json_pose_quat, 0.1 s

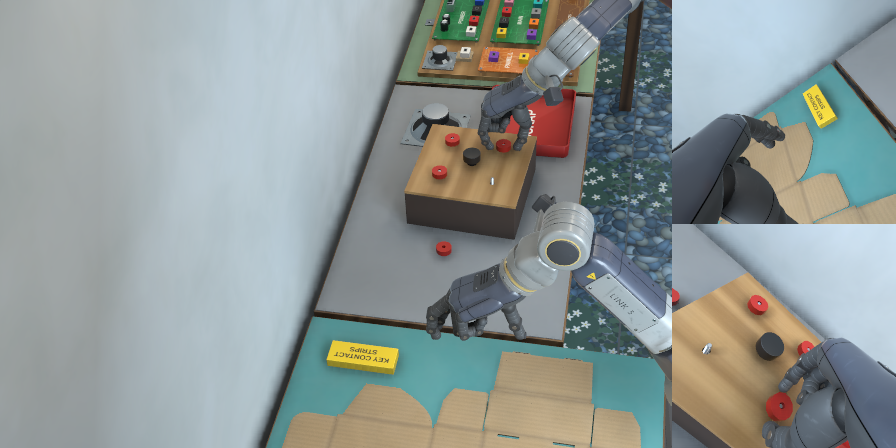R 491 -154 97, 0 1 -100, 100 -1 0, 20, tips 15 22 124, 16 71 125, 6 43 74, -10 40 66, -21 39 59. L 501 357 163, 0 0 -100, -100 0 0, 96, tips 15 12 123, 23 -106 124, 6 -106 125, -10 -40 66, -21 -39 60. Base. Camera 424 1342 1288, 19 -71 -67, -98 -17 -10
{"right": {"position": [0.491, -0.154, 0.097], "rotation": [0.004, -0.711, -0.703, -0.001], "gripper": 0.020, "thumb": [0.015, 0.022, 0.124], "index": [0.016, 0.071, 0.125], "middle": [0.006, 0.043, 0.074], "ring": [-0.010, 0.040, 0.066], "little": [-0.021, 0.039, 0.059]}, "left": {"position": [0.501, 0.357, 0.163], "rotation": [0.001, 0.707, -0.707, 0.000], "gripper": 0.096, "thumb": [0.015, 0.012, 0.123], "index": [0.023, -0.106, 0.124], "middle": [0.006, -0.106, 0.125], "ring": [-0.010, -0.040, 0.066], "little": [-0.021, -0.039, 0.060]}, "base": [0.000, 0.000, 0.000]}

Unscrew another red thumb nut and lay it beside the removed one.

{"right": {"position": [0.492, -0.153, 0.097], "rotation": [0.001, -0.853, -0.521, 0.001], "middle": [0.006, 0.044, 0.073]}, "left": {"position": [0.501, 0.358, 0.163], "ring": [-0.010, -0.040, 0.067], "little": [-0.022, -0.039, 0.060]}}
